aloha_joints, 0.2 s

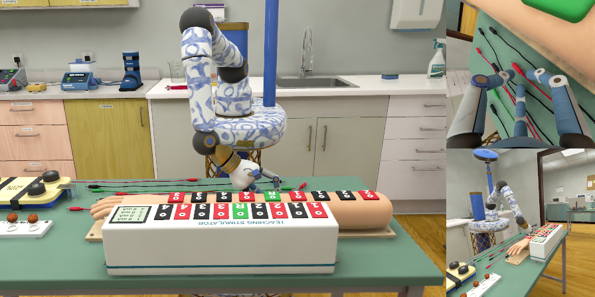R joints 22 57 13 107 54 44 28, 484 102 829, 0 72 -69, -1 -69 -72, 23, tips 0 -20 147, 17 10 147, -17 10 147. Torso joints 582. Base. Camera 1352 -22 1297, -94 -1 -34, -1 100 -2
[0.375, 0.995, 0.229, 1.863, 0.947, 0.760, 0.496, 0.16, 0.000, -0.020, 0.147, 0.017, 0.010, 0.147, -0.017, 0.010, 0.147, 0.582, 0.000, 0.000, 0.000]

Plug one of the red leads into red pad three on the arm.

[0.371, 1.000, 0.235, 1.868, 0.956, 0.748, 0.491, 0.17, 0.000, -0.020, 0.147, 0.017, 0.010, 0.147, -0.017, 0.010, 0.147, 0.582, 0.000, 0.000, 0.000]
